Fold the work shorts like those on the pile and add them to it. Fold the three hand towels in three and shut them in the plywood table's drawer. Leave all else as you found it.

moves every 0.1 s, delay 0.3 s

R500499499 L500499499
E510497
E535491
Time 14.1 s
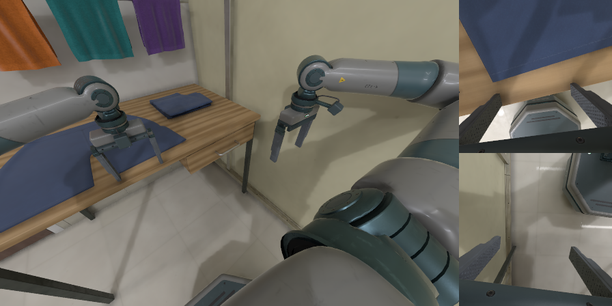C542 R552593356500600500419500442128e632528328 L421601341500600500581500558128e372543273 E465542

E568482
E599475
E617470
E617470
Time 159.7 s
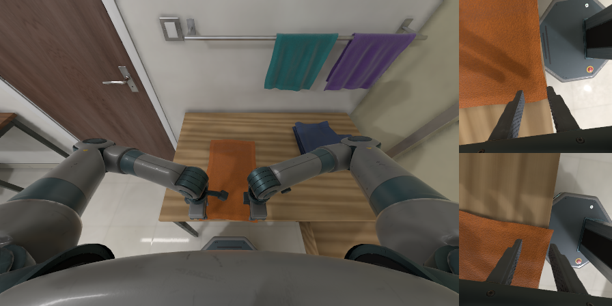C554 R523662294500600497499497400050e603599322 L475662294500600497499497400050e394599319 E500554

R502494542502500500500 L503493542
R503502542 L503502542
R503508542e507487502 L503508542
R503509540 L503509540
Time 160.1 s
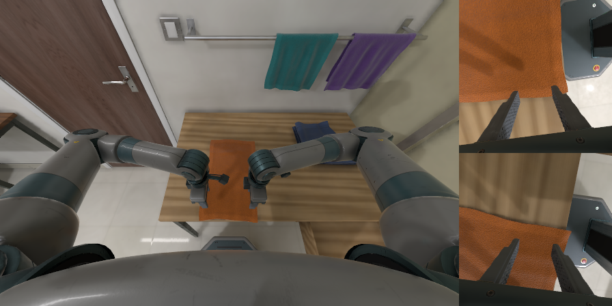C554 R523657307500600499499499400060e606591324 L475657307500600499499499400060e392592322 E500554

R502506528 L502506527
hold
L501500503
hold
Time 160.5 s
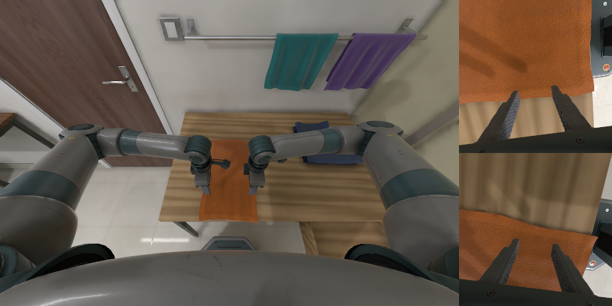C554 R524659322500600499499499400060e608586325 L476659322500600500499500400060e392588324 E500554

R500499499 L500499499
hold
hold
L500500499
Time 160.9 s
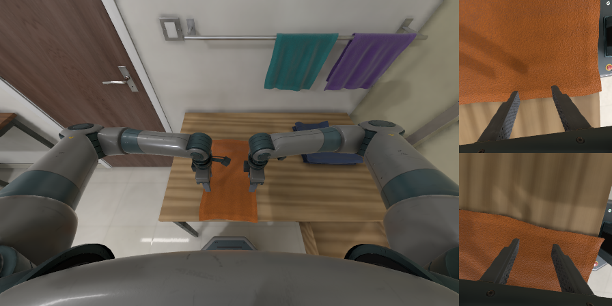C554 R524660324500600500499500400060e609585325 L476660324500600500499500400060e392588324 E500554

R500500500 L500500499
hold
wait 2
R500509496500501500497 L500509498500501500500
R501519494500502500496 L500519497500502500496
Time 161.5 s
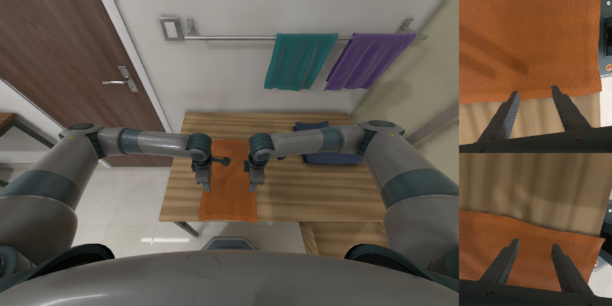C554 R524660324500600500499500400060e609585325 L476660324500600500499500400060e392588324 E500554

R501527492 L500527496
R502527492500502500500 L500527497500502500500
R501522495 L500522497
R501516497 L500516498
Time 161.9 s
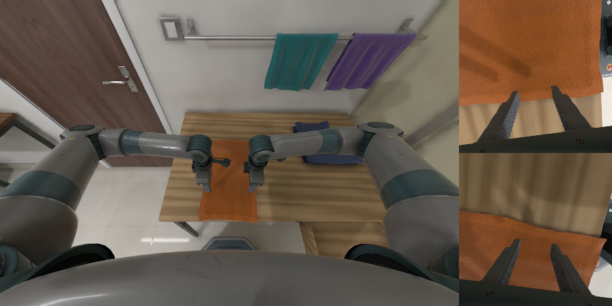C554 R524663323500600500498500400056e609587324 L476663324500600500498500400058e392590323 E500554

R500511498 L500511499
R500509499 L500509499
hold
R500503499
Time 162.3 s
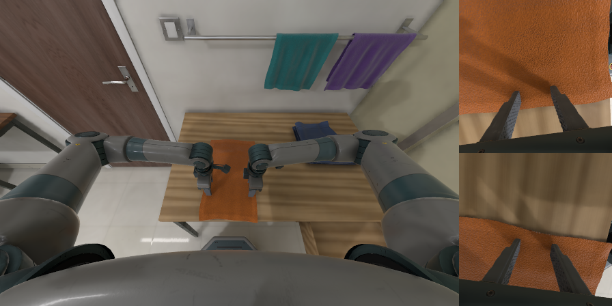C554 R525671321500600500496500400056e609592322 L476671323500600500497500400056e392594321 E500554

R500503499500500500490 L500504499500500500490
R500503499500500500490 L500504499500500500490
R500503499500500500490
L500504499500500500503
